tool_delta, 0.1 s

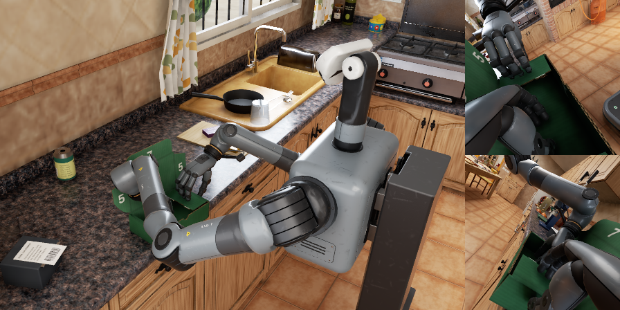R -94 895 1282, -21 95 -22, -67 -30 -67, 42, tips 17 17 123, 26 76 124, 6 76 124, -15 76 121. L -190 943 1183, 8 98 -20, -55 -12 -82, 31, tips 17 -23 124, 26 -70 125, 6 -71 124, -15 -71 121. Base. Camera 1866, 2 50 87, 100 -4 0

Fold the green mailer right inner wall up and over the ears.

R497498514514500499497t500504500i500499500m500500500r500498500 L499500514498500500501t500500500i500500500m500500500r498481503 B500500500
